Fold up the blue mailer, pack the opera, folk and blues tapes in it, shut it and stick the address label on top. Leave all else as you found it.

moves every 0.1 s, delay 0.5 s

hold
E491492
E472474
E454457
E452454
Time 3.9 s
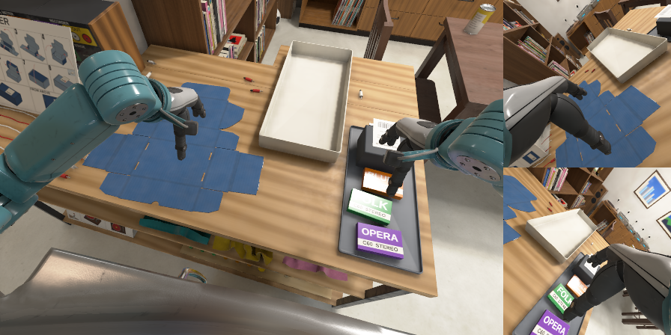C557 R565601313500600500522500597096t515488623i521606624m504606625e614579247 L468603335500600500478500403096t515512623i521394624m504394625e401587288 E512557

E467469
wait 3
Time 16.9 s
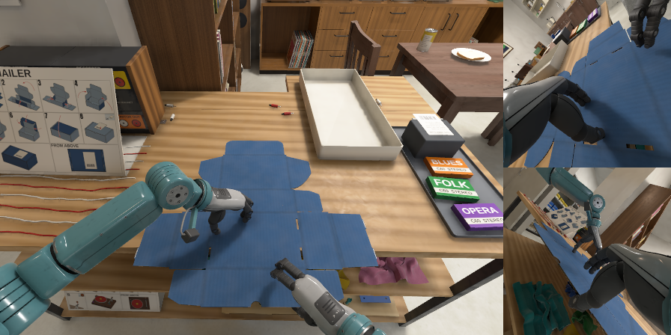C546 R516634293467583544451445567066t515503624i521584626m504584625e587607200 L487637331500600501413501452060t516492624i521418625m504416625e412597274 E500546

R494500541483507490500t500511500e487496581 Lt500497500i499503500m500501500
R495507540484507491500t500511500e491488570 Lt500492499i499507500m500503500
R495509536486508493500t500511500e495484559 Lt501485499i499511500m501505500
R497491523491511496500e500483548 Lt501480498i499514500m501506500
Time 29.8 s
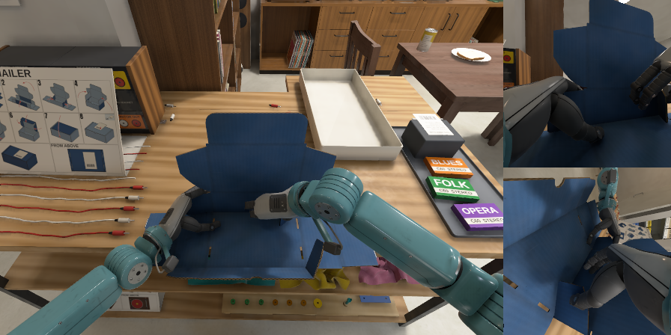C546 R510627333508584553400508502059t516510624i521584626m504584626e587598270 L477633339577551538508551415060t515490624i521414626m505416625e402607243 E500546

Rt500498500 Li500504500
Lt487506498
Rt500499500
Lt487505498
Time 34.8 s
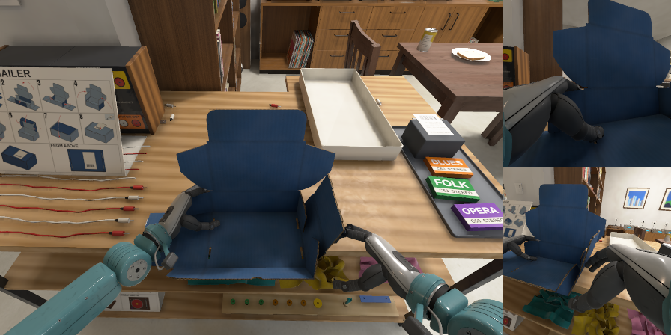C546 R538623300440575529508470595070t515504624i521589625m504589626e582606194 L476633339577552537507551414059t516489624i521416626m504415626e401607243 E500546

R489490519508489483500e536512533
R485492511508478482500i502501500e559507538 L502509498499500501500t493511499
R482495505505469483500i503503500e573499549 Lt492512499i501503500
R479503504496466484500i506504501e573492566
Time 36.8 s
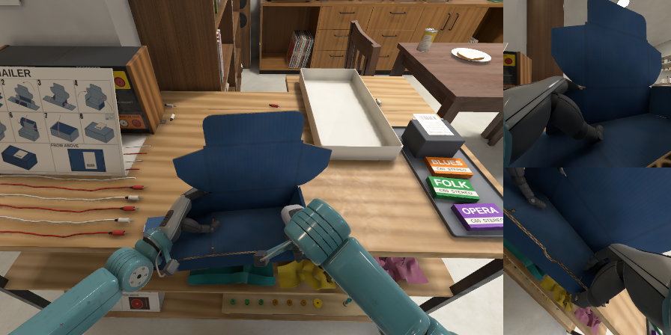C546 R523631314514599492494509599057t514512624i521583626m505586625e570612253 L477633339577550540508555417058t517488622i522415626m504415626e402607243 E500546

R501504502505487505500t500493500i500506500m499506500
R502502503502489503500t500494500i500505500 Lt492504500i499503500
R502502502500494502500m499505501
R501501501
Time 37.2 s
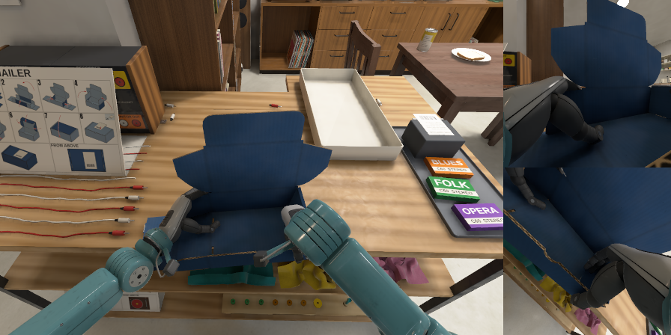C546 R523631314513599494492507599058t515511624i521583626m505585625e572613252 L477633339577550540508555417058t517488622i521416625m504415626e402607243 E500546

hold
R501501501500500500500m500502500
R502501501500496500500m500501500 Lt492504499
R508502499498481502500
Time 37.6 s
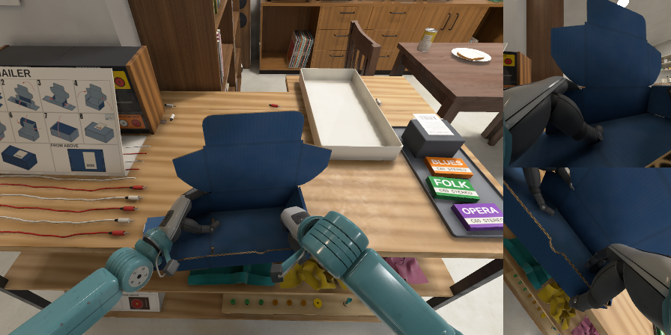C546 R523632315509600503475500597069t515505624i521589625m504589625e579612249 L477633339577550540508555417057t516488622i521416625m504415626e402607243 E500546

R514504499497465504500 Lt492503499
R516505505496457505500m499499500 Lt492503500
R515505513496454504500
R513505522497454502500m499498499 Lt493503500i500503501
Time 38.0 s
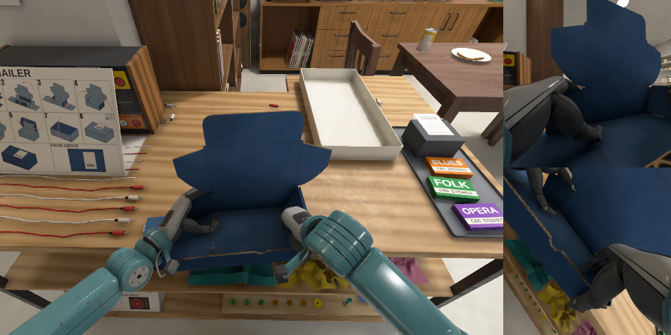C546 R523632315508600503474500597071t515504624i521590625m504591626e580612249 L477633339577550540508555417057t516488622i521416625m504415626e402607243 E500546

R510504527499455501500m500498499
R508502529500457501500m500498500
R505501526500463501500m500498500 Lt493502500i500504500
R502501516500478501500
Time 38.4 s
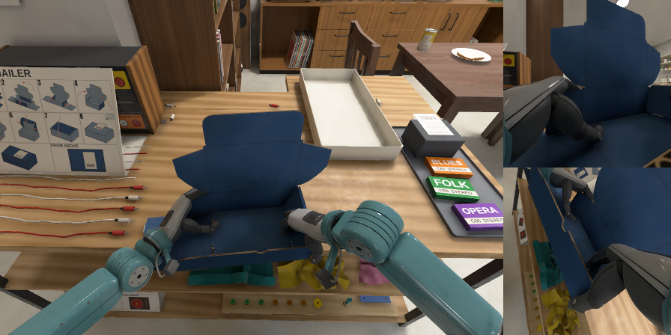C546 R528634316503600501429501571072t515504624i521590625m504592626e597601254 L477633339577550540508555417056t516487622i521416625m504415626e402607243 E500546

Li500505500
Rm500498500 Lt493503500i500504500
hold
Lt493504500
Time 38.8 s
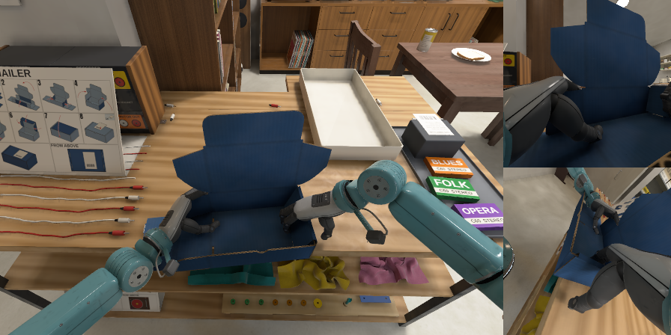C546 R532635326501600500401501513072t515504624i521590625m504591625e595592270 L477633339577550540508555417057t516487622i521414626m504415626e402607243 E500546

Rm500498501
R501501501
R502501501 Lt493505501
hold
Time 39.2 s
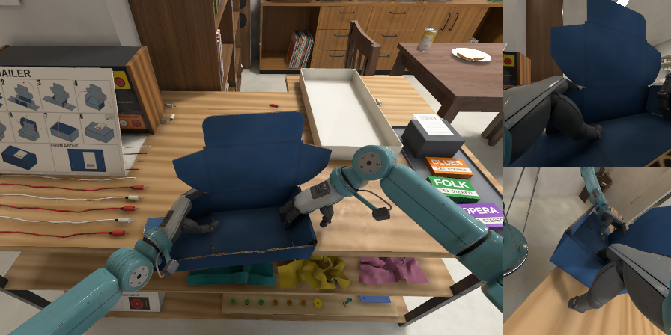C546 R532635329500600501400500500071t515504624i521590625m504590625e594591272 L477634339577550540508555417055t516486622i521416625m504415626e402607243 E500546

Lt493506501
hold
Rt500502500m500501499 Lt492508500i499502500
Rt502517500i500485500
Rt502521502i502491502m500501500 Lt492509500
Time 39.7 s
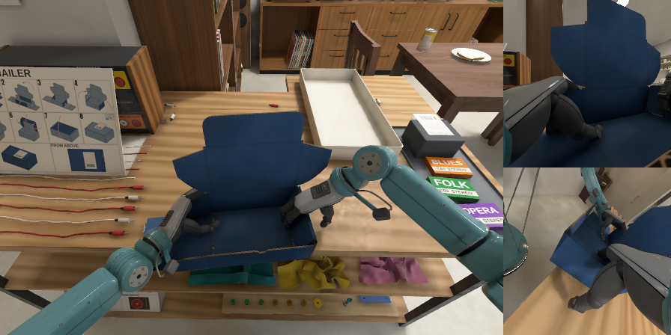C546 R533635329500600501400500501071t515504624i521590625m504590626e594591272 L477633339577550540508555417055t516486623i521416625m504415626e402607243 E500546

Rt503527498i500502500m500496500 Lt492510500
Rt504529494i500506500m500488501 Lt492511500i500501500
Rt504529491i499489499m499493503 Lt492512499
Rt504527489i500483500m498493503
Rt504524488m497492503 Lt492513499
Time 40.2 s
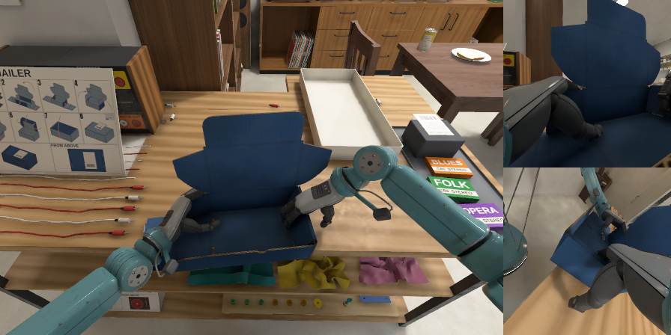C546 R533635329500600501400500501061t516512625i521585626m504591625e594591272 L477633339577550539507555416054t516486624i521417625m504415626e401607243 E500546

Rt504524485m499492502 Lt492514499i500501500
Rt503524483m501490500
Ri499493499m502487499 Lt492514499
Rt502521484i499493499 Li500500501
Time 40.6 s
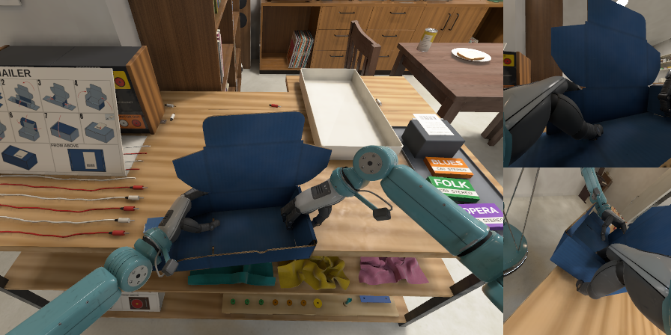C546 R533635329500600501400500501028t520542620i521585626m504585627e594591272 L476633339577550539507554416055t516486624i521417625m504415626e401607243 E500546

Rm501491499
Rt501516489i500497499m501489497 Lt493514499
R494500502t494489506i500489498m501484494 Li501501500
R492500505t496499501i499482495m501480492 Lt493513499
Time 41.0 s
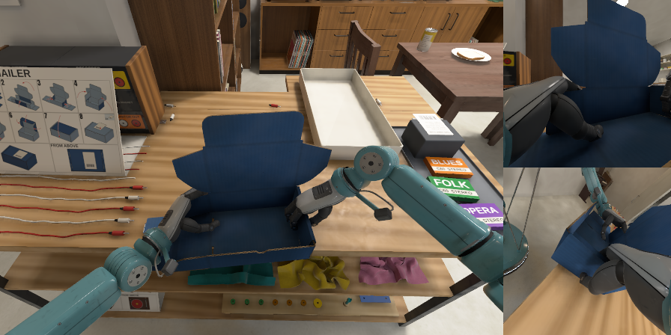C546 R534636329500600501400500501009t522553616i522576627m502578630e594591272 L476633339577550539507554416056t516487624i521417625m504415626e401607243 E500546

R492499505t497510495i499479494m501480492 Lt493512499
Rt501520489i499487496m501487495 Li500502499
Rt502523488 Lt493511499
hold
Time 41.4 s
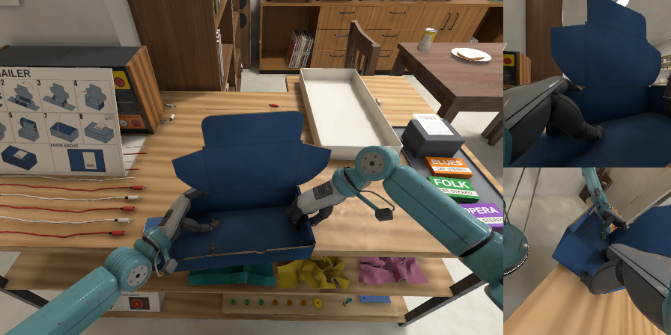C546 R534636329500600501400500500005t522554616i521574626m503575629e594591272 L476633339577550539508554416057t516488623i521415626m504415626e401607243 E500546

Lt493511499
Rt503523487m500490496
Lt493510499
Li500500501
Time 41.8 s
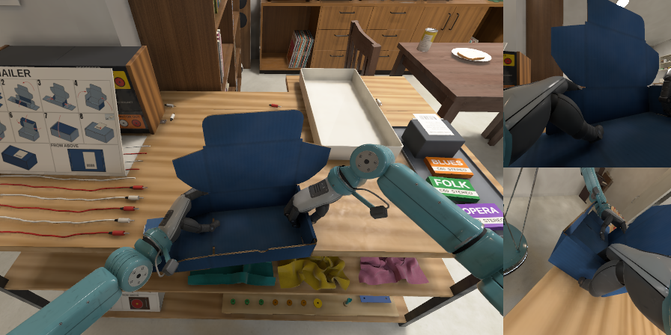C546 R532636330500600500400500500004t518545621i521564624m504566627e593591273 L476634339577550540508554416056t516487623i521416625m504415626e401607243 E500546

Rt504524486m501490497 Lt493509499
hold
Li499502500
R498501501 Lt493508499
R498504501t504525485
R498506501
R498509501 Lt493509499
R498510501t504523486m500490497
Rt499517492i500485495m500485494 Li501503501
hold
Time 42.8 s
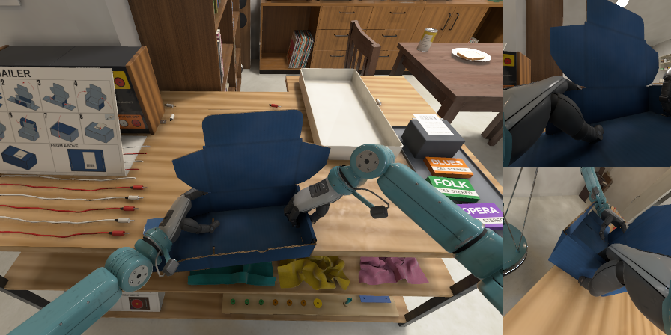C546 R532636330500600501400500500004t519546620i521564624m504566627e593591273 L476634339577550540508555417057t516487622i521415625m504415626e402607243 E500546

Lt494510499
Rt500518492i499488496 Li500504500
R500507501t500509496i499495498m500494498
R501503501t500501499i500501500m500501500
